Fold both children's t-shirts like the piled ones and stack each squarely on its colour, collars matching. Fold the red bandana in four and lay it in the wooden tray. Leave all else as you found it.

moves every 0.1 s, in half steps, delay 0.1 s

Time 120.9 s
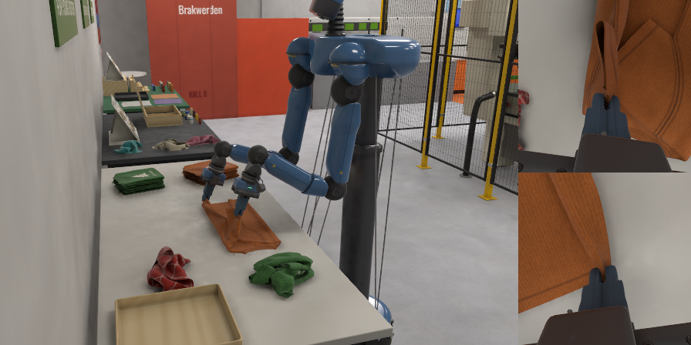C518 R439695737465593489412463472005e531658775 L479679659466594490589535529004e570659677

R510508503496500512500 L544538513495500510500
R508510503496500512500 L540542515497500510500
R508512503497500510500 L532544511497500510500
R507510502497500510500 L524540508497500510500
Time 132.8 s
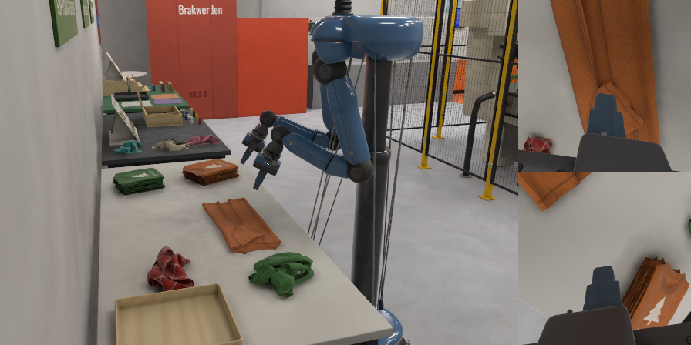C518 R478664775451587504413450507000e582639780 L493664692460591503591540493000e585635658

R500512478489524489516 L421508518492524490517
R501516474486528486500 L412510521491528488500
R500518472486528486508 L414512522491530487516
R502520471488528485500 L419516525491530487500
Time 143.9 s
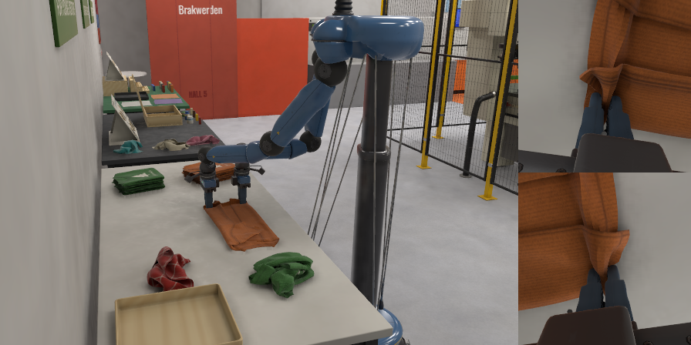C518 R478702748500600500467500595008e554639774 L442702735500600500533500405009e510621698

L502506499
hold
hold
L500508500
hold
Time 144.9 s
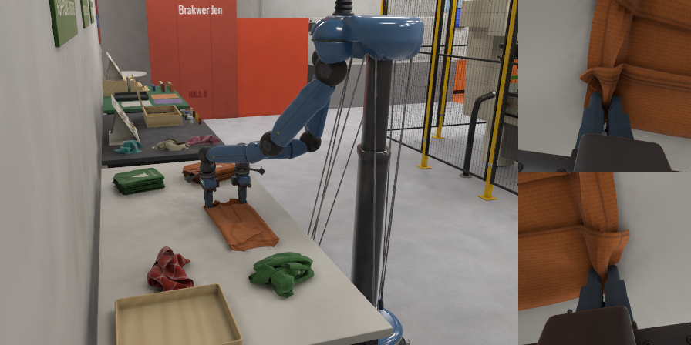C518 R478702748500600500467500595008e554639774 L443701735500600500533500405009e510621698

hold
L500508500
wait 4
L502506499
hold
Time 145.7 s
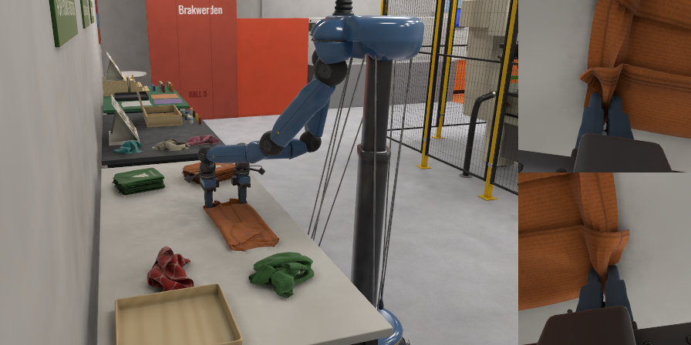C518 R478702748500600500467500595008e554639774 L443701735500600500533500405009e510621698

hold
hold
L500508500
hold
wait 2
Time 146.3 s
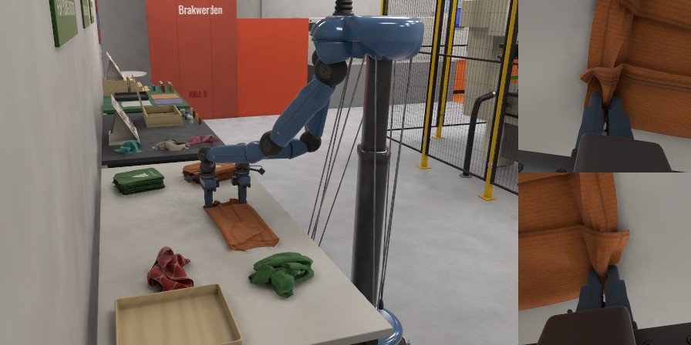C518 R478702748500600500467500595008e554639774 L443702735500600500533500405009e510621698

R500502500500500500500 L501500497
R502490499498500501500 L501490497
R501474497499500503500 L500472496
R500458496498500505500 L502456493
R504448494498500505500 L503450490
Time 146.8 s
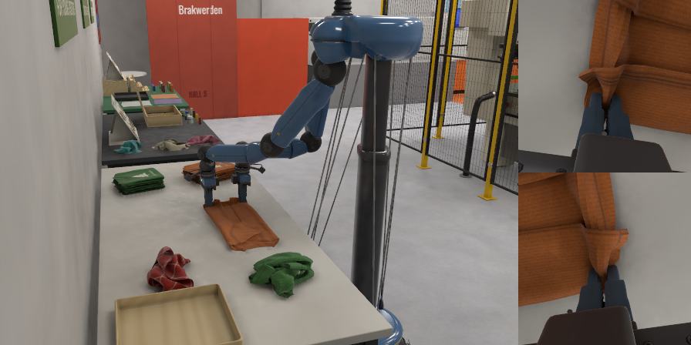C518 R478699748499600499467500595008e555639774 L442699735500600500533500405008e511623697

R504446494498500507500 L501446491
R503446492498500507500 L503446490
R503446490497500508500 L503448490
R502448489497500508500 L501450491
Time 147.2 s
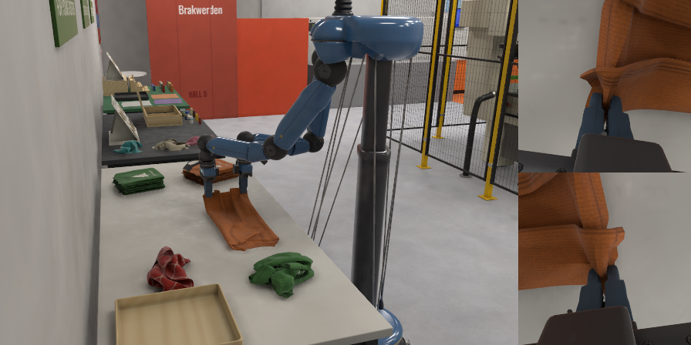C518 R479688746493600498467500595008e557639775 L443687733500600501533500405008e513625695

R502448489497500508500 L503448490
R504450488497500508500 L504450488
R504454488498500507500 L504454488
R503464490498500505500 L503466490
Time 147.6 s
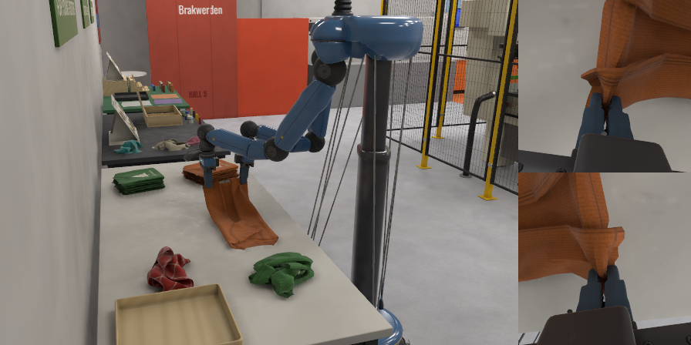C518 R480676744487599495467501595008e559639775 L443676730500600501533500405008e514625694

R502478493 L502478495
R501490497 L501490497
hold
hold
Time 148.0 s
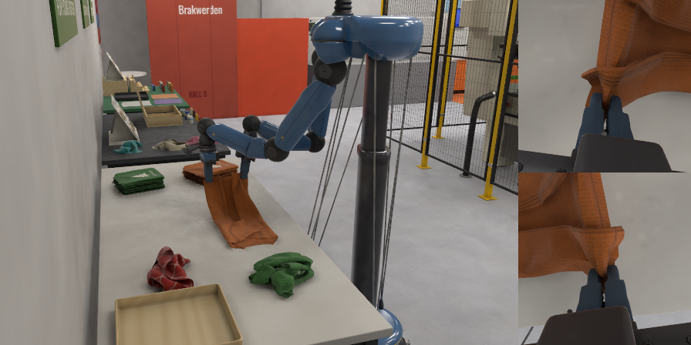C518 R480670742485599494467501595008e558639775 L444670729500600500533500405008e514626693

R500500500501500502500
hold
hold
hold
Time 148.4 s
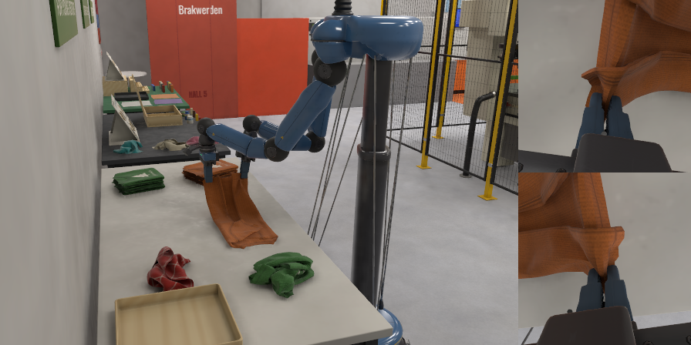C518 R480670742484599494467500594008e559639775 L444670729500600500533500405008e514625693

B499502500
B497508500
R502500499 B493516500
L502498495500500500500 B489524500
B485532500
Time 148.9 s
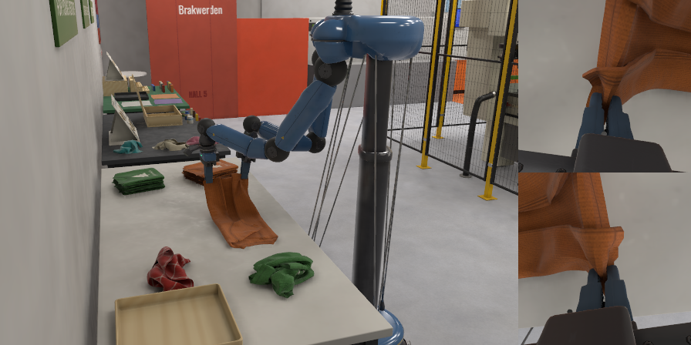C518 R481671739484599494467501594008e560639771 L445671726500600500533500405008e515625690

B483538500
B481542500
B480544500
B479545500
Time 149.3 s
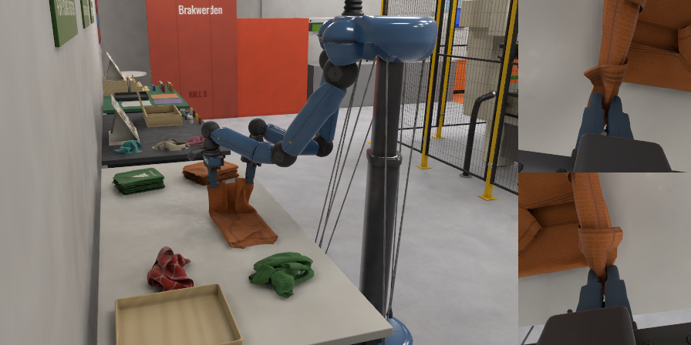C518 R487670722484599494467500594008e566639755 L451670709500600500533500405008e521625673

B480544500
B481542500
L500500500 B483538500
B485532500
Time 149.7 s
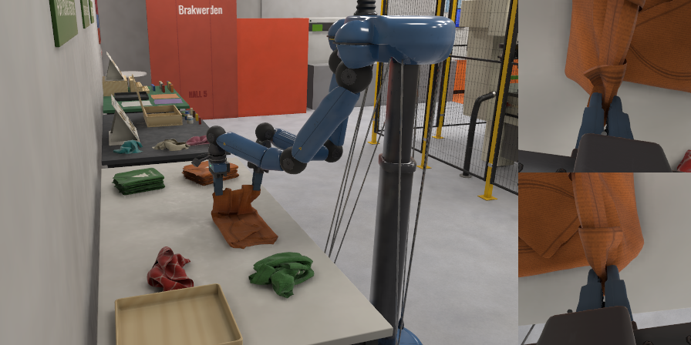C518 R494670702484599494467500594008e573639735 L458670689500600500533500405008e528625653

B489525500
B492517500
B496509500
hold
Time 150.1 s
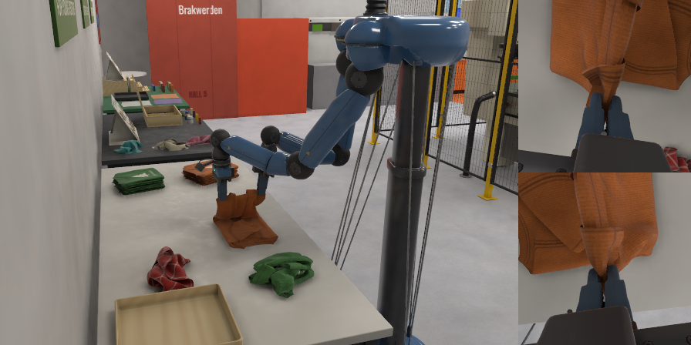C518 R499670689484599494467500595008e577639723 L463670676500600500533500405008e532625641

hold
hold
hold
hold
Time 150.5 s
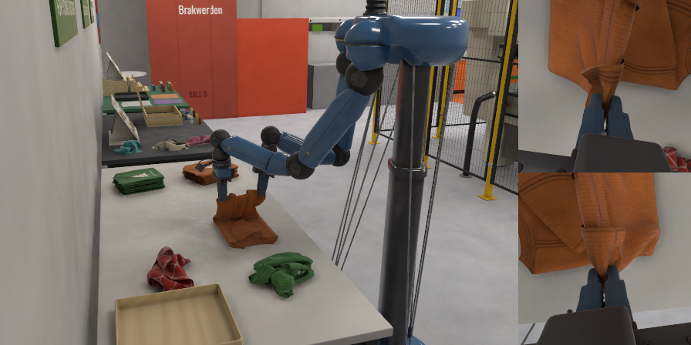C518 R499671690484599494467501594008e577639722 L462670677501600500533500405008e533625641

hold
hold
hold
hold
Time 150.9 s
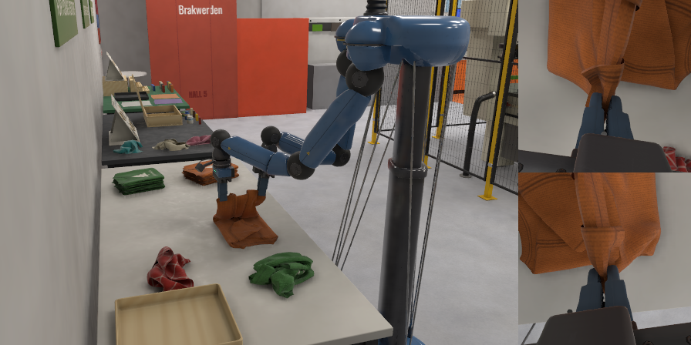C518 R499670689484599494467500594008e577639722 L463670676500600500533500405008e533625641

R501500502 L501500502
R500500504 L500500504 B499502500
R498498507 L498498507 B498504500
R497498510 L497498510 B498506500
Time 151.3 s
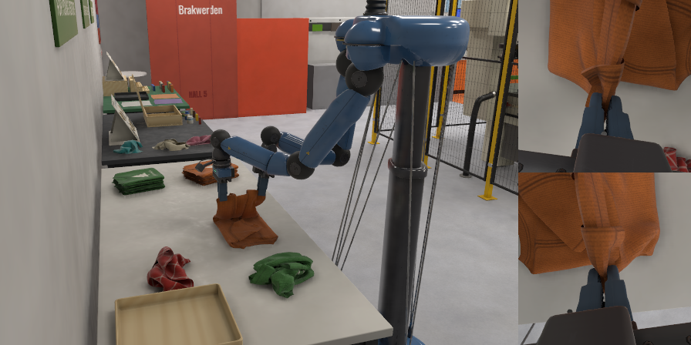C518 R499671690484599494467500594008e578640722 L463670677501600500533500405008e533625641

R496498512 L496498512 B497507500
R493500516 L494500517 B496508500
R493500520 L493500520 B496510500
R494500524 L494498524 B496511500
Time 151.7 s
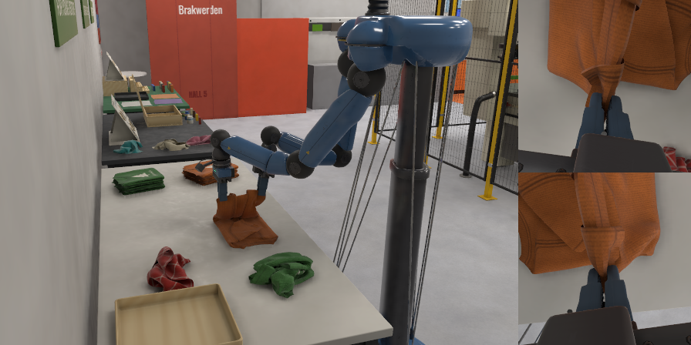C518 R499671689484599494467500594008e579640719 L463670676501600500533500405008e532624639

R494500524 L492498524 B495512500
R493498526 L490498525 B494513500
R492498529 L491500527 B494514500
R490498530 L492498529 B494514500
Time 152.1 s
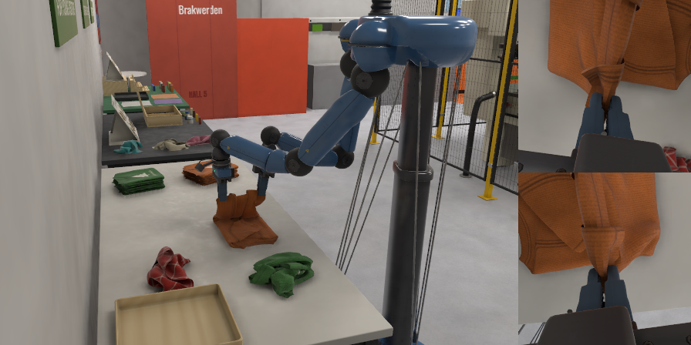C518 R499671690484599494467501594008e580640715 L462670677501600500533500405008e531621637

R490500530 L490498530 B494515500
R490500530 L488498530 B494515500
R490500530 L492500529 B494515500
R492500529 L492500529 B494514500
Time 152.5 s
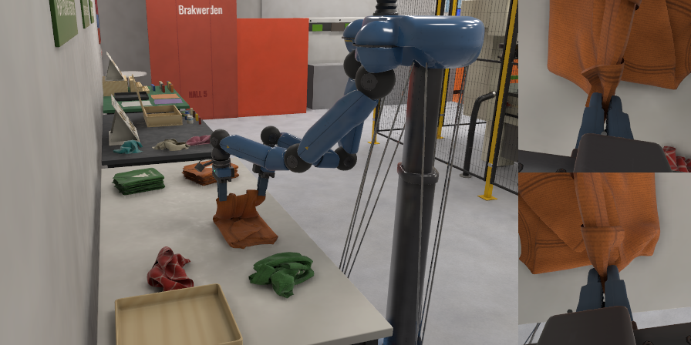C518 R499671690484599494467501594008e582639708 L462670676501600500533500405008e530617635

R493498526 L492500529 B494513500
R493498526 L491498527 B494513500
R492500524 L492498524 B495512500
R492500523 L493498522 B495511500
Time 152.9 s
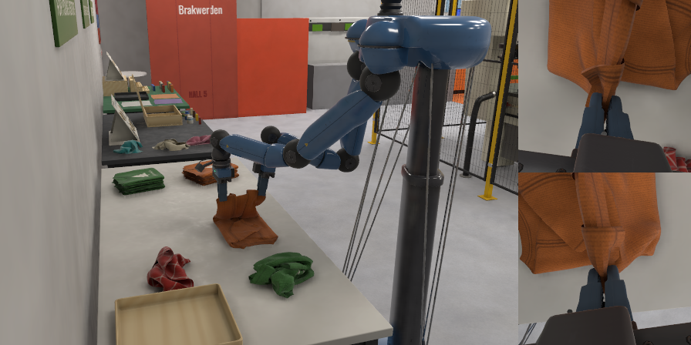C518 R499671689484599494467501594008e583639703 L463670676501600500533500405008e529612633

R493498520 L495498519 B496509500
R496498517 L496500517 B497508500
R496500512 L494500513 B498506500
R495500510 L497500510 B498505500
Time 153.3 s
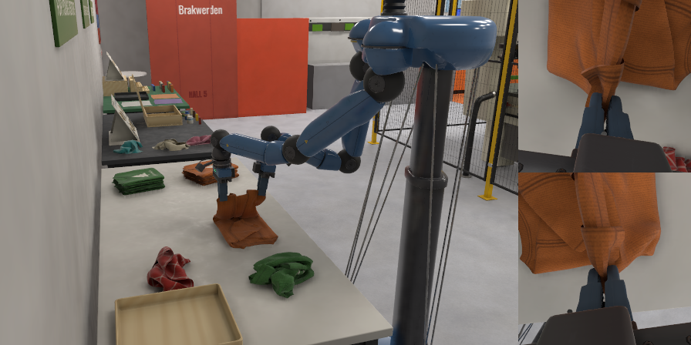C518 R499670689484599494467500594008e583639699 L463670676500600500533500405008e528608631

R498500507 L498500507 B498503500
hold
hold
hold
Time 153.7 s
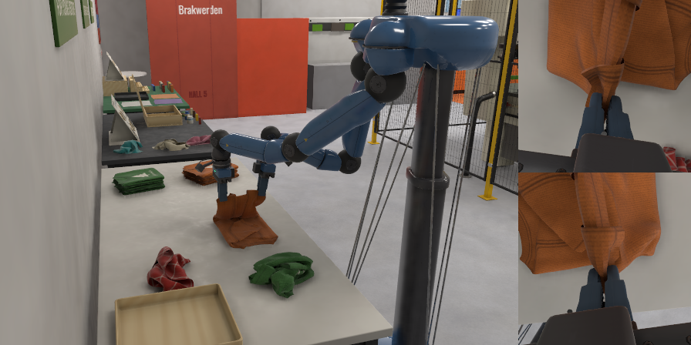C518 R499671689484599494467500594008e583639698 L463670676501600500533500405008e528607631

hold
hold
hold
R502502495 L502502495
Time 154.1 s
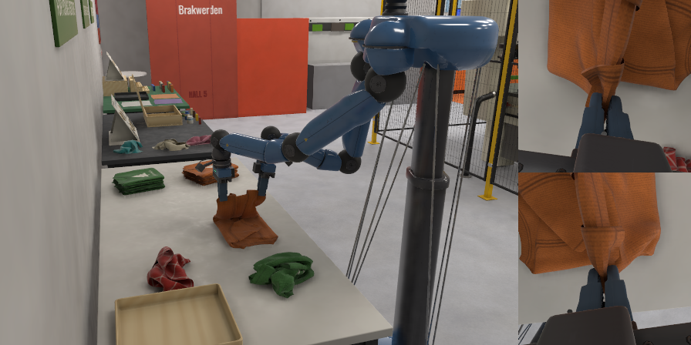C518 R499671689484599494467500594008e584639698 L463670676501600500533500405008e528607631

R505506490 L505508490
R508514482501500497500 L506514483
R508520477 L508520477
R510524475501500497500 L509526473
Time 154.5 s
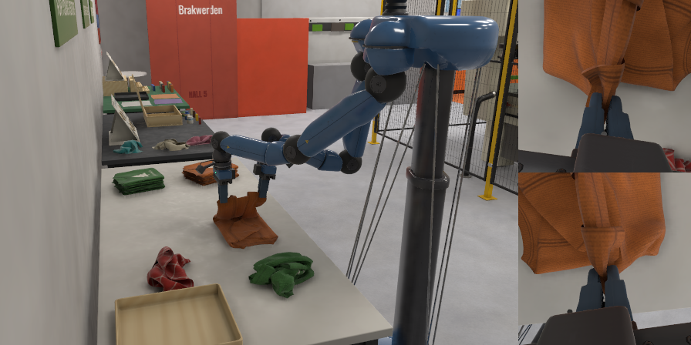C518 R500672687485599494467500594008e584639697 L463672674500600500533500405008e529609629

R511526472 L509526473
R511528472501500497500 L510528475
R510528475501500497500 L508528477
R510528477500500496500 L508530477
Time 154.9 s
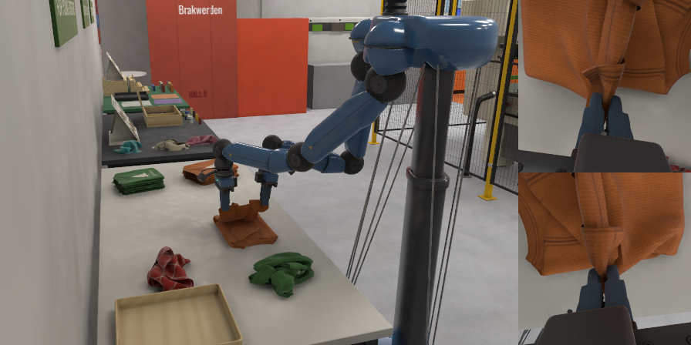C518 R502678681487599495467500594008e586640697 L465678669500600500533500405008e532614625

R510530477502500495500 L508530477
R508532477502500495500 L509532479501500502500
R507532478502500495500 L509532479
R507532480502500493500 L507532480
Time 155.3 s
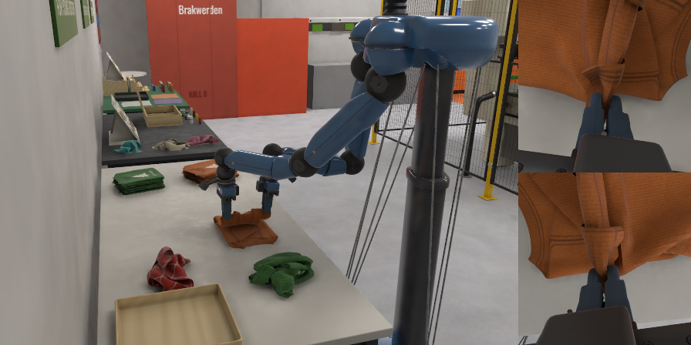C518 R504685676490599497467500594008e586640696 L467685664500600500533500405008e535618622

R508532482 L506532483
R506532483500500496500 L507534484
R505530485502500495500 L505530485
R503522490500500496500 L505522490
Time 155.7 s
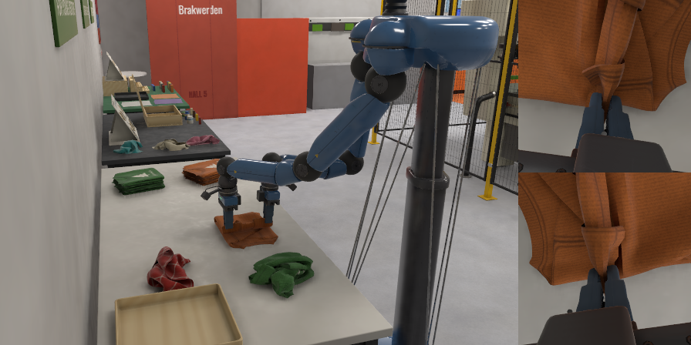C518 R505693672494600498467500594008e585639695 L469692660500600500533500405008e537620620

R504514494 L503516492
R503506497
hold
hold
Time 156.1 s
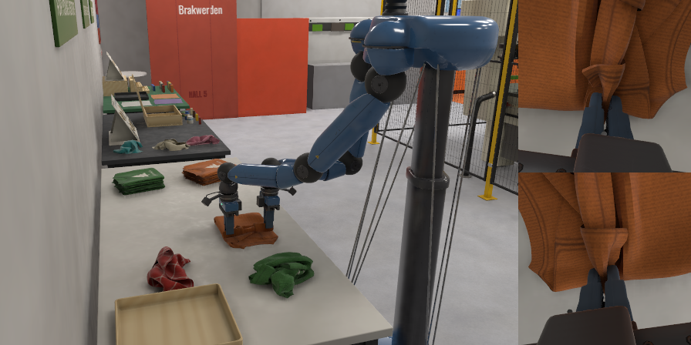C518 R506696670496600499467500594008e584639695 L469696658500600500533500405008e537621619

hold
hold
L500500500
hold
hold
R500500500502500499529 L500500500500500500528
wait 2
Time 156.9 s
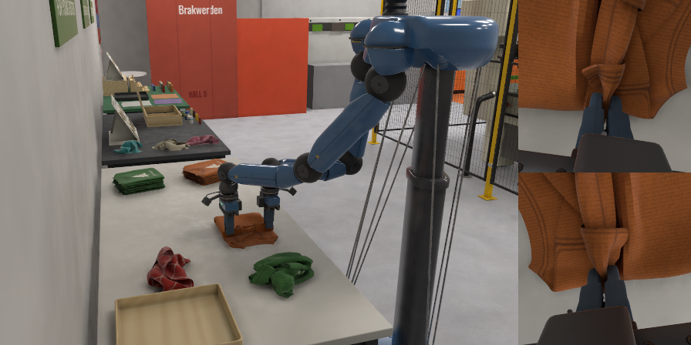C518 R506696671497600499467500594008e584639695 L469696658500600500533500405008e537621619

hold
hold
hold
hold
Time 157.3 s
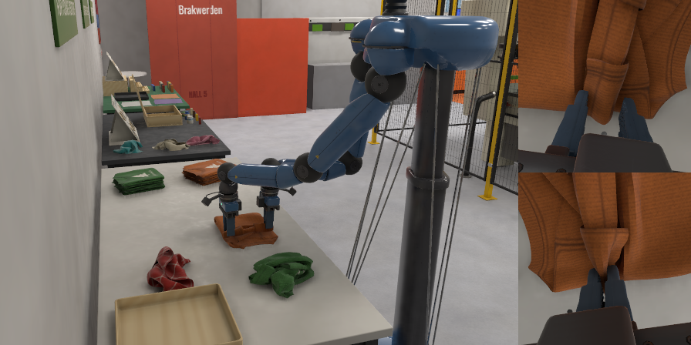C518 R506696670497600499467500594009e584639695 L469696658500600500533500405036e537621619

hold
hold
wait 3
R500498500 L502498499
R501492497 L502492499
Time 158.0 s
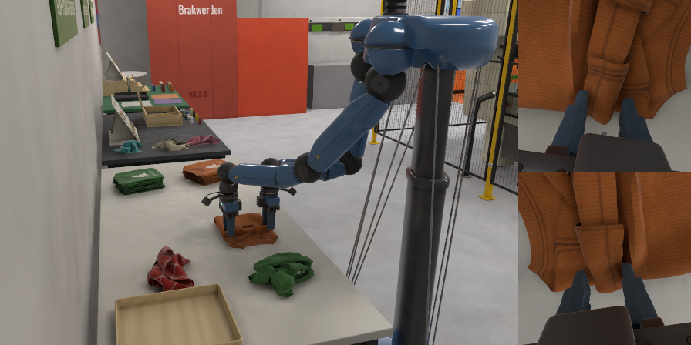C518 R506696670497600499467500594037e584639695 L469696658500600500533500405036e537621619

R500486496 L501486497
R502480495 L500480496
R501474497 L502474495
R501470502 L501470502
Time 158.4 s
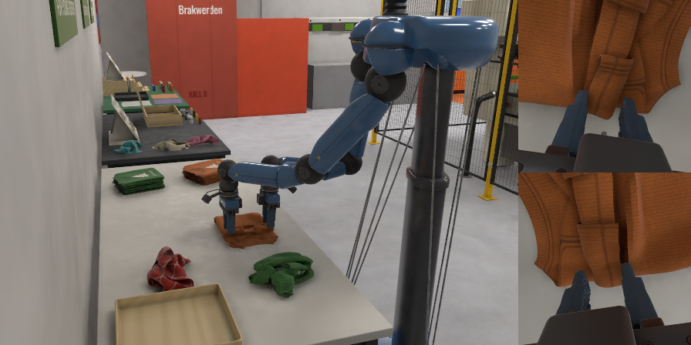C518 R506693670497600499467500594037e584639695 L469693658500600500533501405036e538622618

R497468508 L497470510
R493472520 L493472520
R490478530 L488478530
R487488537 L487488537
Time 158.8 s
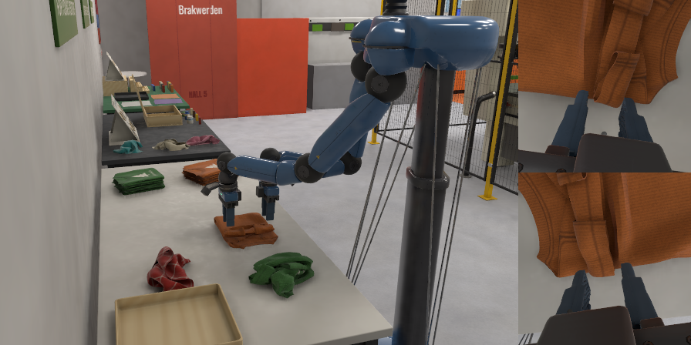C518 R505686673497600499467500594037e583639695 L469686661500600501533501405036e538621619

R485496540 L487498539
R489504532 L490504534
R492506523 L492504523
R495504510 L495502510
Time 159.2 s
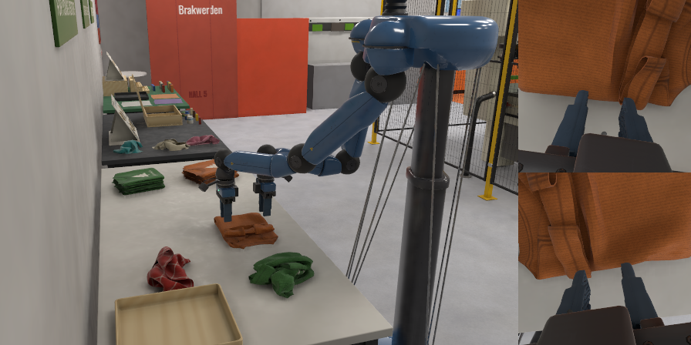C518 R502686680497600499467500594037e582639696 L466686668500600500533500405036e533615625

hold
R502500499
hold
hold
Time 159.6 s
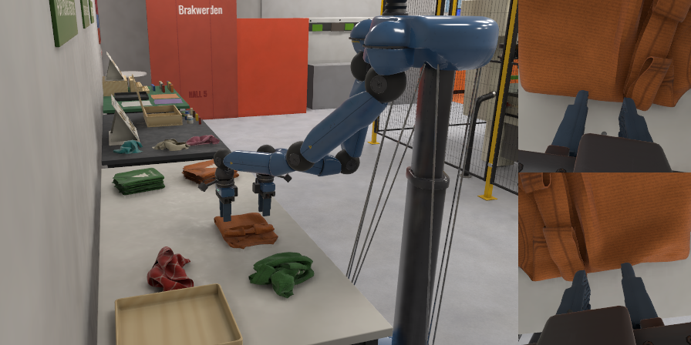C518 R502687681497600499467500594037e582639696 L465686669500600500533500405036e532613626

R500500500500500500463 L502502499498500501464
R499504498497500499500 L504506499497500499500
R498510494494500496500 L507510497495500498500
R499520492493500492500 L509516495490500497500
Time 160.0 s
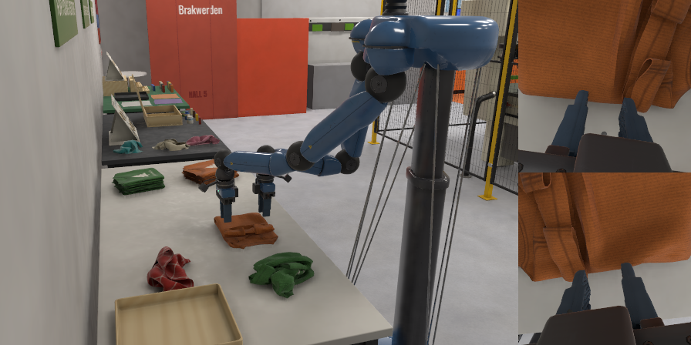C518 R502687681498600498467501594030e582639696 L466688669500600499533499405036e532613626

R500528489493502492500 L510526492490500495500
R501532491493502494500 L506530493493500498500
R500532496 L502530495
R501530497 L500530496500500500500
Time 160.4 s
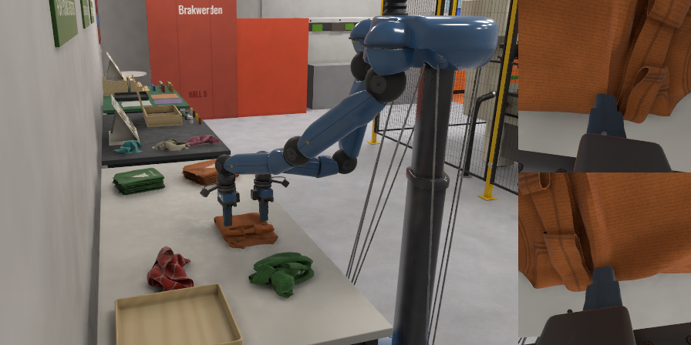C518 R502694679503600493468508595000e579639696 L468693667502600493533492406000e529609629

R503530497 L501530497
R501524497 L501524497
R500516500501500502513 L500516500500500500513
L500508500
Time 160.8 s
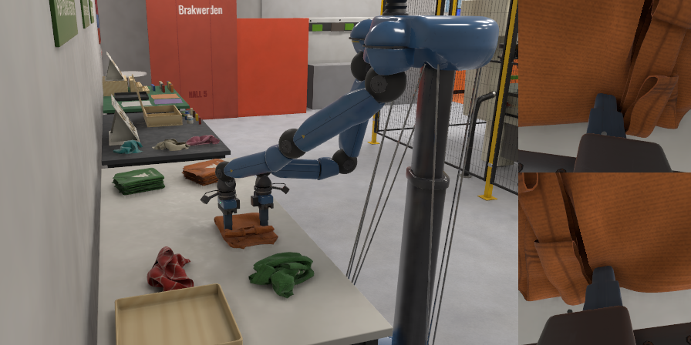C518 R502699678503600493468508595000e579639696 L468699667503600493533493406000e525604631

hold
hold
hold
hold
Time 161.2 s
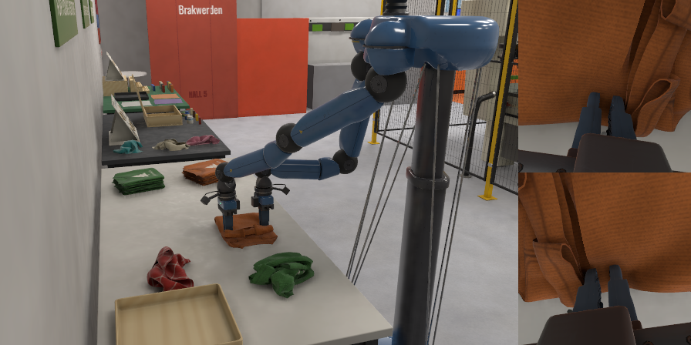C518 R502700678502600493468507595013e580639696 L468700667503600493533493406013e523600633

R500502500499500498510 L500502500500500500510
R502500495 L502502495
R504500488500500500511 L504502488500500500512
R503500486 L505502485
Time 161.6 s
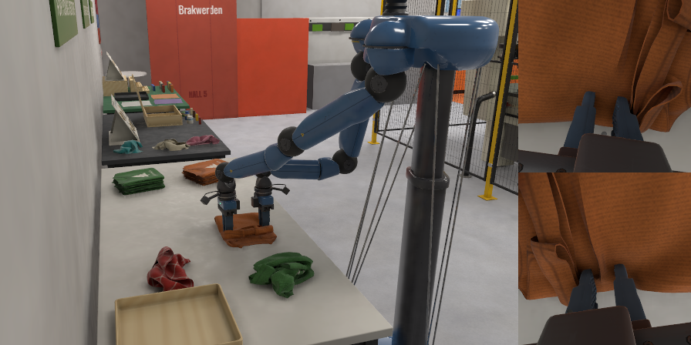C518 R502700678503600493468508595029e579639696 L468700666502600493533492406029e524602632

R504500488500500500511 L506500487500500500511
R505500490 L508502486
R505500490500500500512 L506500487500502500512
R504500488 L506500487
